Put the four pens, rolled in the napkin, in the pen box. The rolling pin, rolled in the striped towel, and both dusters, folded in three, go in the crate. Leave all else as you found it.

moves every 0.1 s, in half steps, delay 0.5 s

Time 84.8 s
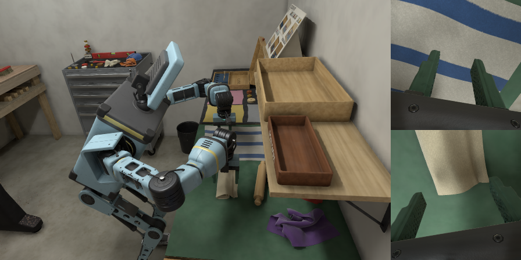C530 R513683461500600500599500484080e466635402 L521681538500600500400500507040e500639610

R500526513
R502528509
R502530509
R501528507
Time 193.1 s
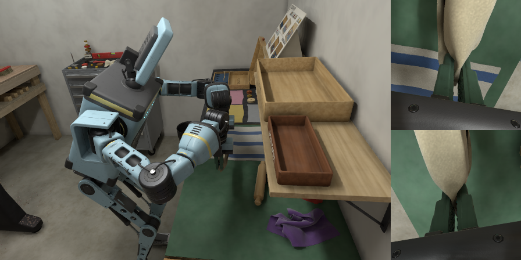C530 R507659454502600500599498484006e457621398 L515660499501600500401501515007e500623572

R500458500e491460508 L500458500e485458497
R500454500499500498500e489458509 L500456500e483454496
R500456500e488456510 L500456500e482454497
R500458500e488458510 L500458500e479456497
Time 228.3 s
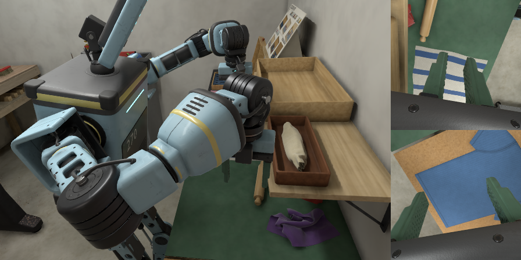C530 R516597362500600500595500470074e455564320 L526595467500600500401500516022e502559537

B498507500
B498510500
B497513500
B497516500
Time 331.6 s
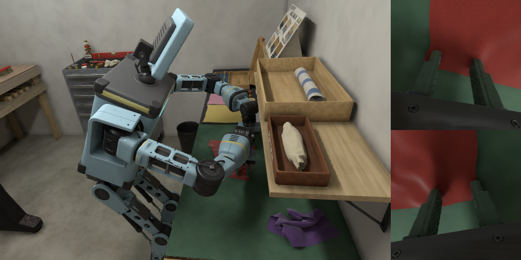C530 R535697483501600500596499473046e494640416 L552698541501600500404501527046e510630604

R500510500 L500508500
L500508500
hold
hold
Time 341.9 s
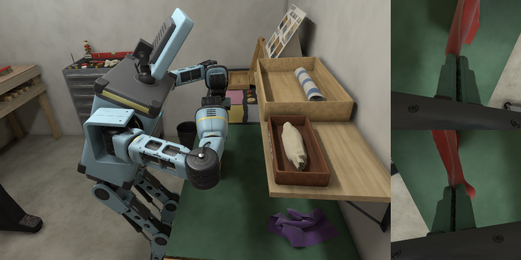C530 R503655475501600500598499482003e492615399 L514656535501600500402501518003e509612611

R500498500 L500498500
R500484500e497498503 L500484500e499504498
R500466500e494488505 L500466500499500498500e496498495
R501452502500500497500e491476508 L502452499e492486494
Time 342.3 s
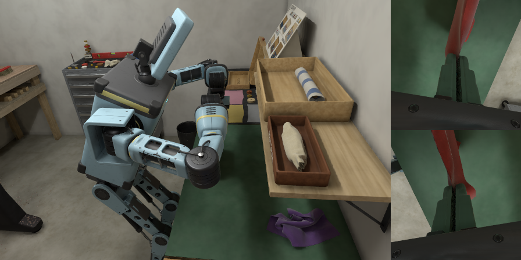C530 R503654474500600500598500483003e492614399 L513655535500600500402500517003e509612610

R500444500e488466508 L500444500500500497500e491474492
R500444500500500497500e487458506 L500444500e489466493
R500454500e485462505 L500454500e488466495
R500462500e484464506 L500460500e485468497
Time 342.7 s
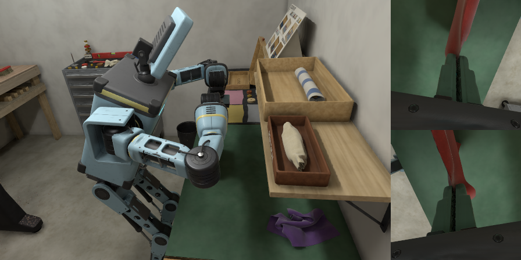C530 R503650474500600500598500483003e491613400 L514651535500600500402500517003e508612610

R500460500e481462506 L500460500e482466497
R500462500e478462505 L499462498e479466497
R500464500e475464508 L499464498e478468495
R499474498e472470508 L500472500e473474496
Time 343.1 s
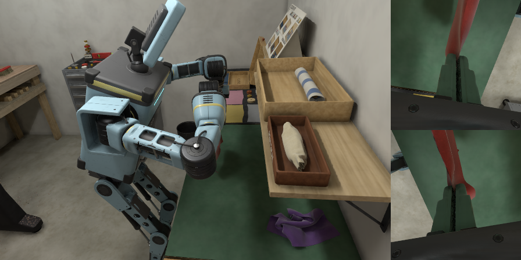C530 R503639474502600500598498482003e489605401 L514640535502600500402502517003e506605609

R500490500500500503500e471484509 L500490500500500503500e472486495
R500504500e482502507 L500504500501500504500e483504496
R500508500500500503500 L500508500
hold
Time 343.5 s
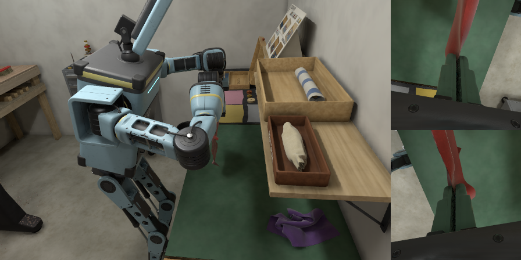C530 R503630474502600500598498483003e484597402 L514631535502600500402502517003e502598608

hold
hold
hold
hold
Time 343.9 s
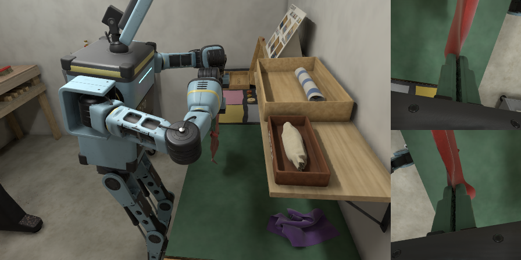C530 R503630474500600500598500482003e480596403 L513631535499600500402499517003e498597607

hold
hold
hold
hold
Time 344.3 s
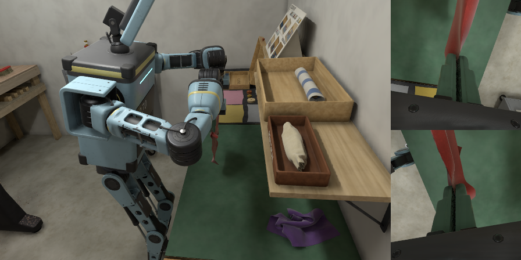C530 R503629474500600500598500482003e480596403 L513630535500600500402500517003e498597607

hold
hold
L500500500
hold
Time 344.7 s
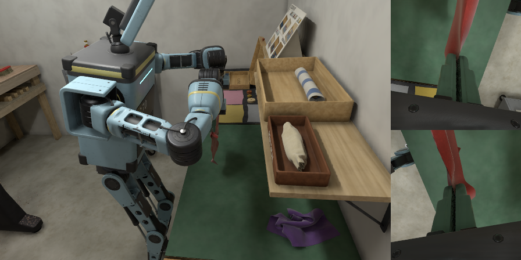C530 R503629474500600500598500482003e480596403 L513630535500600500402500517003e498597607

R488500502501500504500e500494497 L488500502500500503500e498494504
R473500505502500509500e499484493 L474500506501500510500e498482510
R458500507503500513500e498476491 L460500508502500514500e498474513
R450502509503500516500e498474491 L451502510503500516500e496474514
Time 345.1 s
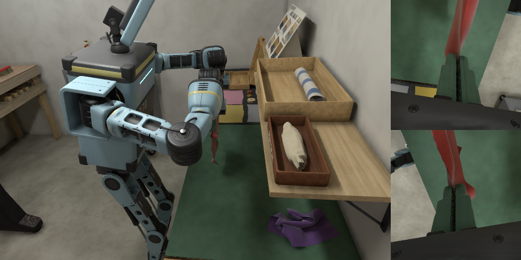C530 R503629474500600500598500482003e480596403 L513630535500600500402500517003e498597607

R444504511504498517500e499486496 L444504511503500516500e495472515
R439504512503500519500e499502498 L439506512504500517500e493474516
R437504512503500519500e498512501 L438506513504498517500e493488514
R435506513503500516500 L437508512504498517500e493502511
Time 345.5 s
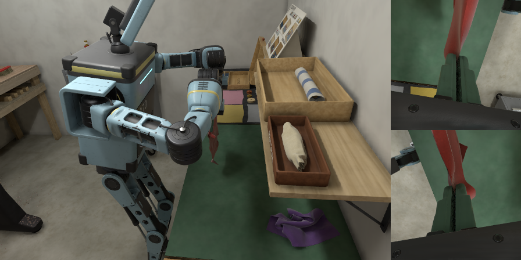C530 R498629475495600501598505482003e480593402 L508630536494600501402494518003e498594608

R437508512503500516500 L437510512503500519500
R440508509503500516500 L439510512503500516500
R445510510503500516500 L447510511502500514500
R452510509503500516500 L452512509502500514500
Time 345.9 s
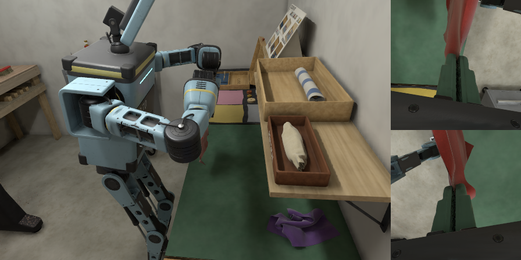C530 R485630478482598503597518483003e480592401 L496631538482598503403482517003e497589611

R460514508502500512500 L461514507502500512500
R464520507501498507500 L464520507
R468528506501500504500 L468528506501500504500
R470534505 L471536506
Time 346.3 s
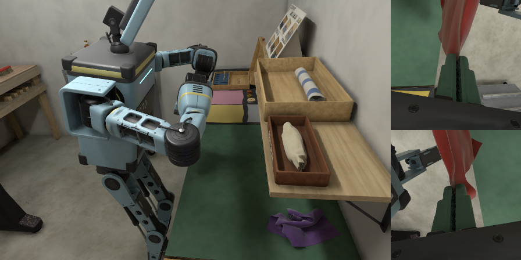C530 R472632480471596505594529483003e479596402 L483634540471596505406470516003e495592614

R474542504501500504500 L475542505501500504500
R481548503 L483546504
R491554502500500500500 L493554501500500500500
R497560500499500493500 L497560500498500494500
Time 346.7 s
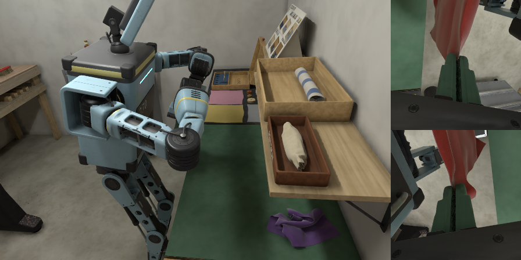C530 R464637481465594506592535484003e479600402 L475638542465594506408465516003e494595615

R502570499499500490500 L500570500498500491500
R503578500498500488500 L502578499498500488500e490528503
R504584499498500488500 L504584499497500487500e488532502
R504584499498500488500 L506582498497500487500e481544503
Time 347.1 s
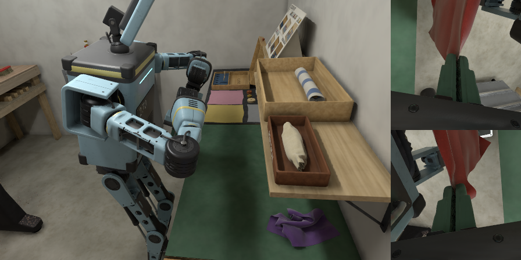C530 R460647482464593506592537484003e476607402 L471648542464593506408463516003e492601616

R504578499497500487500 L506578498497500487500
R507570499498500486500 L507570496497500487500
R513560497498500486500 L514560498497500487500
R522552495498500486500 L523552496497500487500
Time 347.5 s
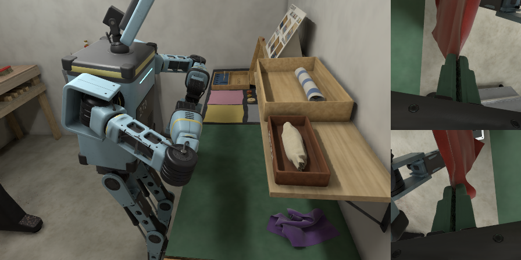C530 R461663482471596505594530484003e473615402 L471665542471596505406471516003e489608616

R535544494498500486500 L536544493497500484500
R549540493497500484500 L549540490497500484500
R556532489497500484500 L558532488497500484500
R561526488498500486500 L561524488497500487500
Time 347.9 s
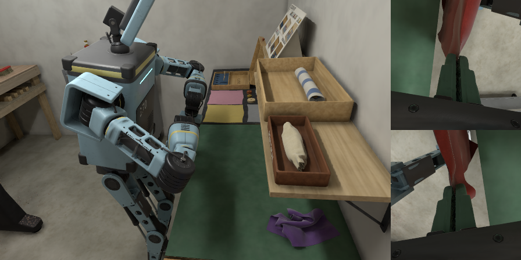C530 R463679481480598504597520483003e470621402 L473680542480598503404479517003e486616616

R561518488499500490500 L559516489497500490500
R559512489498500494500 L559512489499500493500
R559508489499500496500 L561508488
R562506489 L561506488500500497500
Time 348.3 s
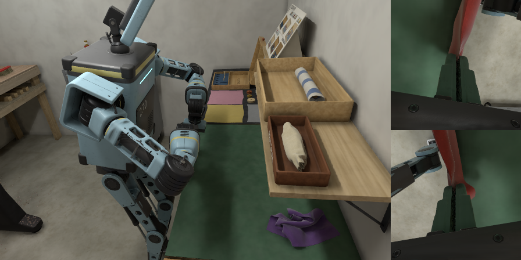C530 R472688480491600502598509483003e469623403 L483689540491600501402490517003e486619614

R563504488500500497500 L563504488499500496500
R563504488499500496500 L563504488
R566504488 L565502487e517490477
R566504488500500497500 L563502488500500497500e519490476
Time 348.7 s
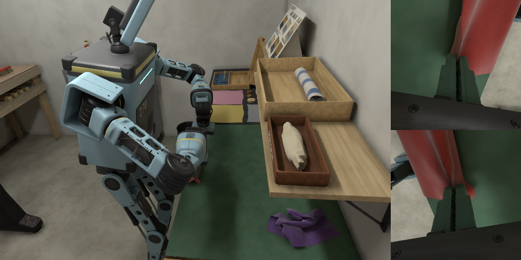C530 R485691478496600501598504483003e471621403 L496692538496600501402495517003e488619611

R563502488500500497500 L563502488499500496500e516494476
R561504488 L561504488e515498474
R560502491499500496500 L561502488
R559504489 L556504489500500497500
